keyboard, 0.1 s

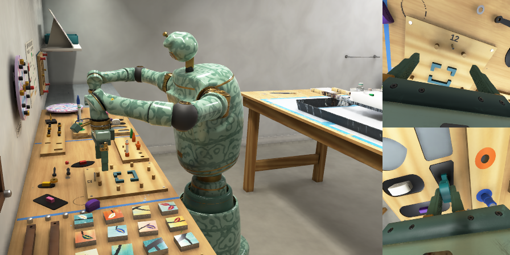R -500 503 1851, -1 100 0, -95 -1 -32, 18. L -298 469 1148, 0 100 -1, -40 0 92, 110. Base. Camera 557, 1 28 96, 100 -3 0

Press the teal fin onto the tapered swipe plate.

R> d1 s4 x18
